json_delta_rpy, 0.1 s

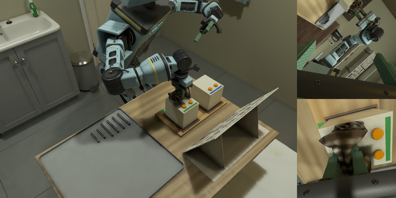R 480 -329 160, 0 0 -100, 94 -35 0, 19. L 417 91 256, -4 -98 -20, 55 -19 81, 110. Base. Camera 840 -1193 1029, -38 61 -69, 87 50 -4

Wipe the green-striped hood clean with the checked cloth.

{"right": {"position": {"x": -4.4, "y": -14.3, "z": -0.1}, "grip": 0.10}}
